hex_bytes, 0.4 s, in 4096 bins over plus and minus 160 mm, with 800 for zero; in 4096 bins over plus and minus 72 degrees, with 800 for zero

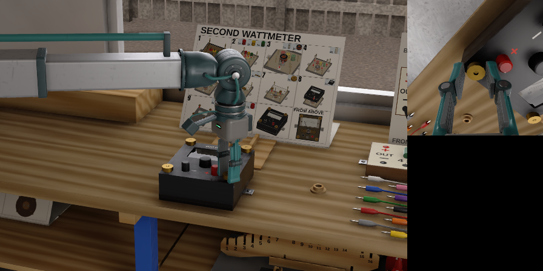R 57 617 1309, 0 100 0, -49 0 87, 29. Base. Camera 702, 0 38 93, 100 -1 0

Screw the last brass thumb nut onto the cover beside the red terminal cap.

800800802801805255B1F800800800
